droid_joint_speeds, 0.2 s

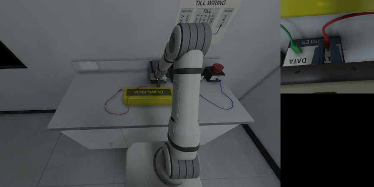R joints 0 33 112 1 10 -2, 649 -1 846, 43 0 -90, 0 100 0, 10. Torso joints 440. Base. Head -1 50. Camera 1 148 1467, 64 -2 -77, -3 -100 0

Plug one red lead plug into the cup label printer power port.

[0.01, 0.03, -0.08, 0.00, 0.05, -0.01, 1.00, 0.000, 0.000, 0.000, 0.00, 0.00, 0.00]
